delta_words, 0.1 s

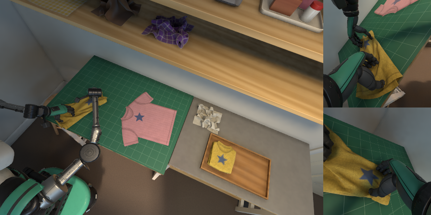R -355 987 579, 1 100 -4, -55 4 83, 68, tips 16 8 125, 21 90 126, 4 91 125, -13 85 122, -28 87 109. L -492 988 432, 1 100 0, -73 0 -68, 57, tips 15 -11 124, 21 -82 125, 5 -83 125, -13 -83 122, -28 -85 109. Base. Camera 1007, 10 87 48, 99 -12 0

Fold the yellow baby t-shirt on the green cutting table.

R right 1 up 21 tipaway 1 cw 1 open 1t499497500i500499500m500500500r500503500l500502500 L up 15 near 1 tipnear 1 close 15t501485499i500507500m500504500r500504500l500506500 B500500500
